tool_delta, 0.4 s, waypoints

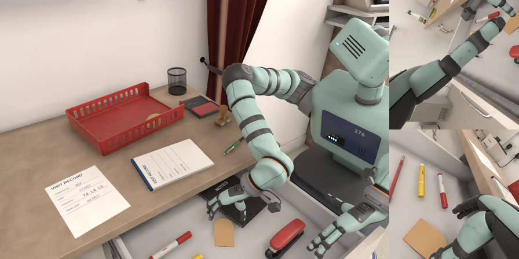R 91 652 523, -3 100 1, -100 -3 6, 74, tips 12 -4 104, 18 83 106, 3 82 105. L 313 547 357, 5 98 -22, 96 2 29, 81, tips 104 -16 34, 30 -111 91, 4 -117 95. Camera 1493, 0 57 82, 100 0 0

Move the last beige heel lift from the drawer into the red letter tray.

R484505510500501501499t500501500i500500500m500500500 L500500500500500500500t500500500i500499499m501500500
